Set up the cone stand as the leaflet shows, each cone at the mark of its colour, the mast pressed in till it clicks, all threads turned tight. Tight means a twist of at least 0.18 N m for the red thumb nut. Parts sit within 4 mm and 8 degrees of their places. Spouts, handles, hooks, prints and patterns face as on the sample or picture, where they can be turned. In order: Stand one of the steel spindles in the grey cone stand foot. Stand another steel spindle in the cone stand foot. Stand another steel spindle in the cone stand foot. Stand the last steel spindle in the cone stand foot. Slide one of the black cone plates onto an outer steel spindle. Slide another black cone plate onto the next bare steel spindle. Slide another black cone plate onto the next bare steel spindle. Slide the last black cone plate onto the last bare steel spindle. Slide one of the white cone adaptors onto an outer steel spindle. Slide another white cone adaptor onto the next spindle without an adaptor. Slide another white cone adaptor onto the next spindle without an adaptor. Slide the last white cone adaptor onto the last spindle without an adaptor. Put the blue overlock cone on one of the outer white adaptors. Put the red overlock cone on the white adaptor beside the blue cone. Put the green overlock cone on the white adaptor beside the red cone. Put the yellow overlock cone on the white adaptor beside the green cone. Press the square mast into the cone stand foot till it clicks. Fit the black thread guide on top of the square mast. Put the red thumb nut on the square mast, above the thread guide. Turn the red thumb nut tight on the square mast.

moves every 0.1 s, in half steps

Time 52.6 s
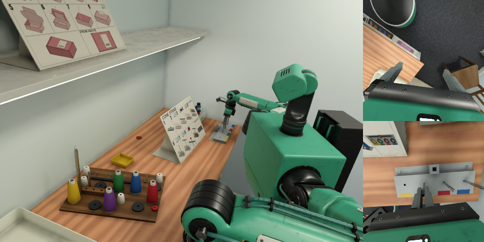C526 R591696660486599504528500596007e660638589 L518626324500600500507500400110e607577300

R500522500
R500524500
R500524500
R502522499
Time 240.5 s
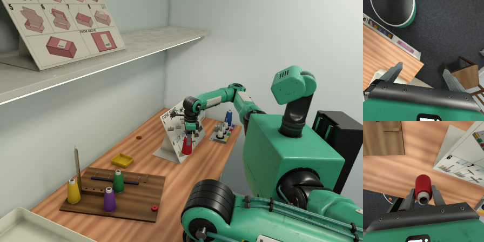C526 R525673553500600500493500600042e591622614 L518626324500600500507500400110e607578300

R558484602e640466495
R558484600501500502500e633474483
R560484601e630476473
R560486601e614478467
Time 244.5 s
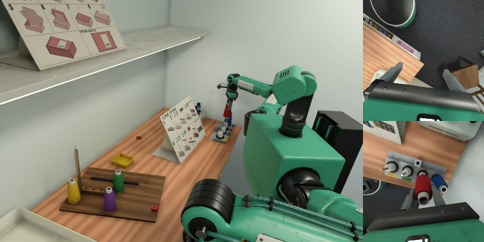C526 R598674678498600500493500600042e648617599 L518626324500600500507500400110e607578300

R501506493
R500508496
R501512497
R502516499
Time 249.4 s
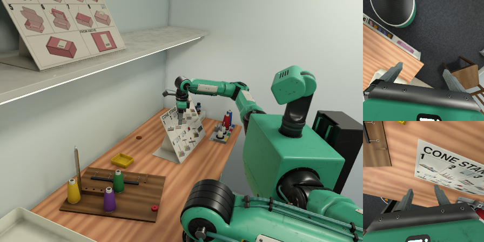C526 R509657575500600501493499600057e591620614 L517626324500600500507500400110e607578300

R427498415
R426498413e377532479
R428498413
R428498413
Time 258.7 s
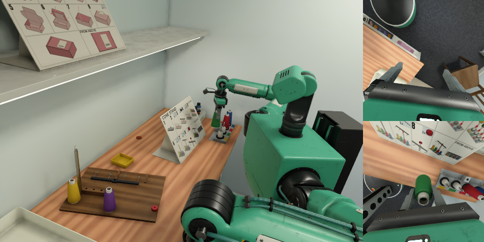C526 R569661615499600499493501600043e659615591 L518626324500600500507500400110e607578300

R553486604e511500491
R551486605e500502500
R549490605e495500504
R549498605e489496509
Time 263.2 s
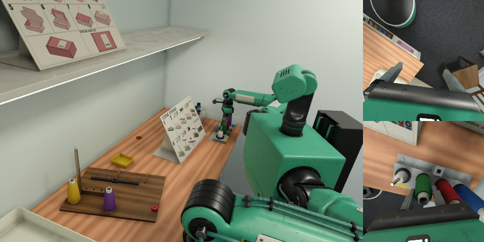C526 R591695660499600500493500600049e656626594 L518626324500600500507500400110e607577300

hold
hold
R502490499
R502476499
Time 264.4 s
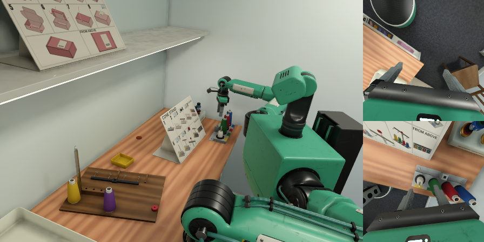C526 R576672645499600500493500600054e655618595 L518626324500600500507500400110e607578300

R420514425e471506520
R422518424e470506521
R422520424e464502523
R422520426e457502526
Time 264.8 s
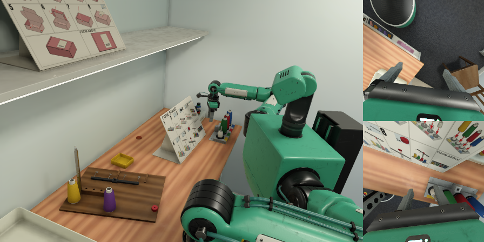C526 R559676630500600500493500600054e648619599 L518626324500600500507500400110e607578300

R425520427e455508527
R429518432
R443514443
R459510458
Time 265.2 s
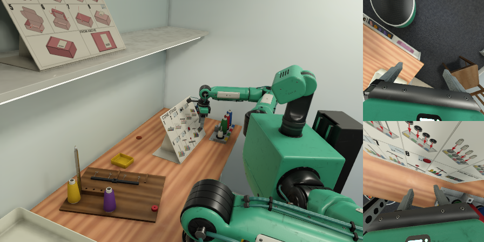C526 R545680617500600500493500600054e638620605 L517626324500600500507500400110e607578300

R480504478499500503500
R494500491
hold
hold
hold
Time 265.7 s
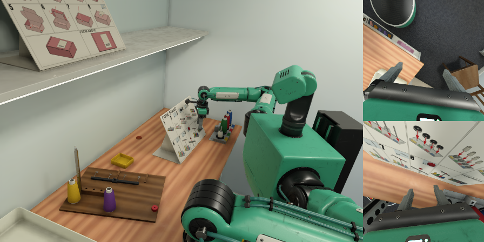C526 R543680615499600500493500600054e636620606 L518626324500600500507500400110e607578300

R502494499 L502494499
R502480499e498486501 L502480499e499486498
R502464499e498466501 L502464499e499468498
R502454499e498454501 L502456499e500456500
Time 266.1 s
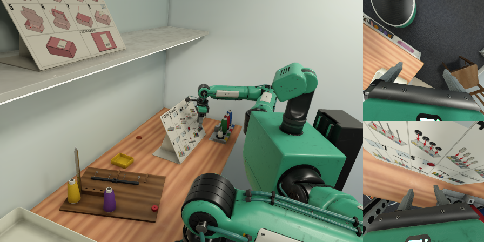C526 R543676615499600500493500600054e636616606 L517622324500600500507500400110e607574300

R502458499e498456501 L504458498e500458500
R502468499e498466501 L502468499e500466500
R502484499 L502484499
hold
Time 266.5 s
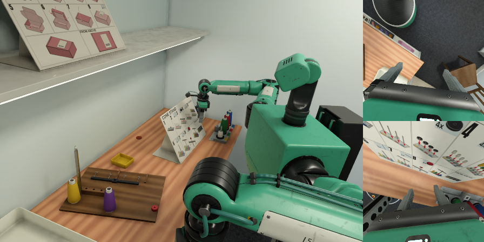C526 R543670615499600500493500600054e636609606 L517615324500600500507500400110e607567300

hold
hold
hold
B500501500
B504509501
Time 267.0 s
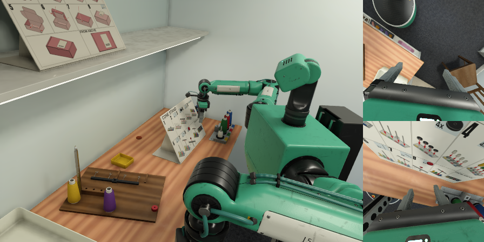C526 R543670615499600500493500600054e636610606 L517615324500600500507500400110e607568300

B509523503
B514537504
B517545504
B517545504
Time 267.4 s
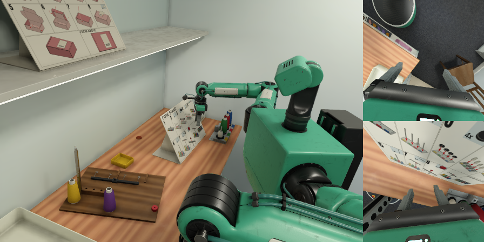C526 R537670600499600499492500600054e630610592 L515615309500600500508500400110e604568286

B514535503
B508520502
hold
R505506513
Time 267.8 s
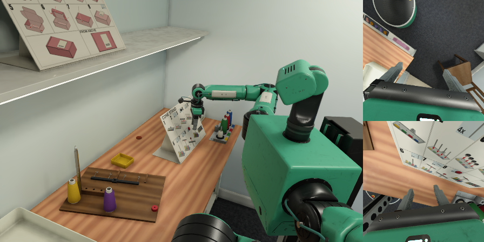C526 R532669589499600500492500600054e626610582 L512616297501600501508500400110e602568276

hold
hold
hold
hold
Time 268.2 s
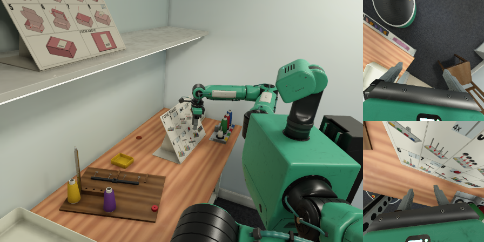C526 R533670590499600500492500600054e626610582 L512616299500600500508500400110e602568276

hold
hold
hold
hold
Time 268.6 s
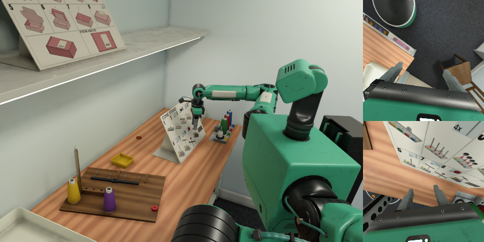C526 R533670590499600500492500600054e626610582 L512615299500600500508500400110e602568276

R501482497
R498464494
R481450477
R461444455500498500500
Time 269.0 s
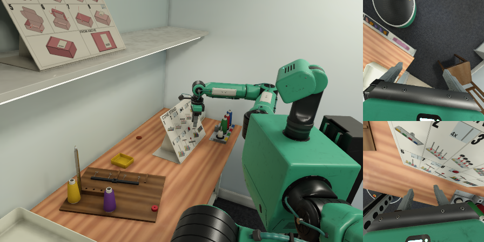C526 R531663588499600500492500600054e625609583 L512615299500600500508500400110e602568276

R443454436499488498500e436504523
R432470423500476496500e414510527
R429486420500466496500
R429492420500462496500
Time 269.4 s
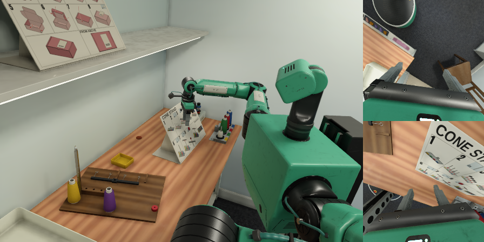C526 R517657573501600500477500597054e608610588 L512615299500600500508500400110e602568276

R431498422502462495500
R431502422503462497500
R431506422503460497500
R428506420500460496500
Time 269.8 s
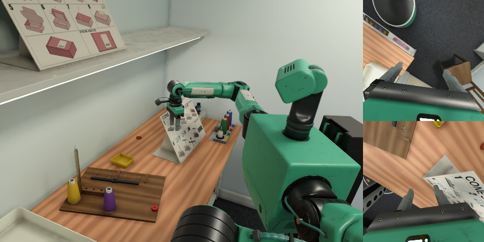C526 R502657557505600503450500587054e586612590 L512615299500600500508500400110e602568276

R429506420502462495500
R429506422503462497503
R429506422504460499500
R430504424504460499500e387506469
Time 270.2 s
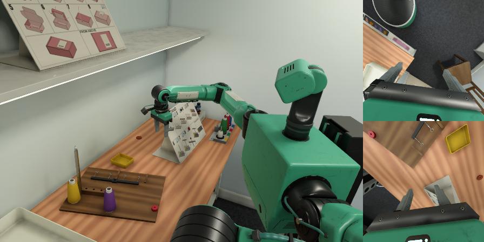C526 R486659540507600507427500569057e561615586 L512615299500600500508500400110e602568276

R429504422503462497500
R429504422504462499500
R429508422506462498500
R430506424506462498500
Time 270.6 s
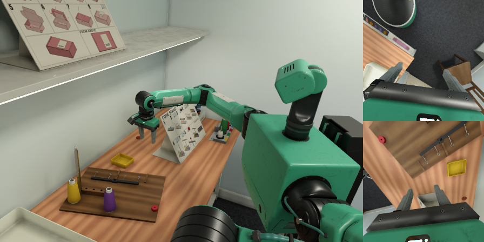C526 R471660524506599512411500545057e538616577 L512616298500600500508500400110e603568276

R428506425504462499500
R428506425504460500500
R426506426504460500500
R424504426504460500500
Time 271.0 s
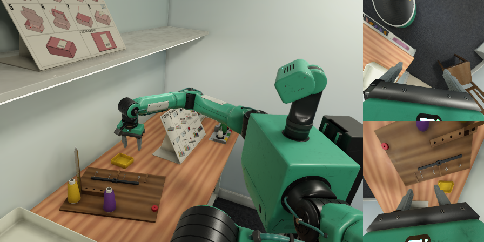C526 R455662507504599516402501518057e519617563 L512615298500600500508500400110e603568276

R421504430505462502500
R419504430507462502500
R418506433507462502500
R413506437505460502500
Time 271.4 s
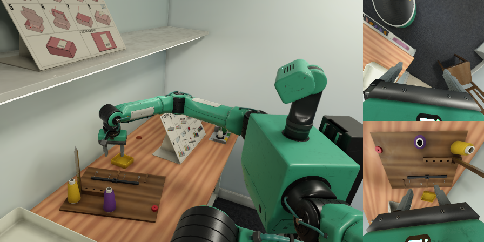C526 R438663492499598521401501490057e505617546 L512616298500600500508500400110e603568276

R409506443503460503500
R405504449505460502503
R401504459506462504500
R397508471504462505500
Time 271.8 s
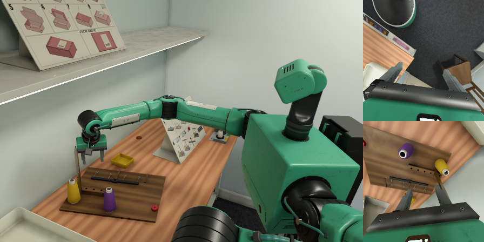C526 R417665481492597523408501462060e495616527 L512616298500600500508500400110e603568276

R404522484504464505500
R417536491504470505500
R441554497501482504500
R464564501
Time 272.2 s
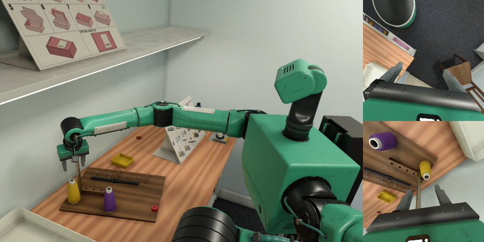C526 R400672477485596523418501443060e490618510 L512616298500600500508500400110e603568276

R484556504
R496540506
R501518504
R503506503
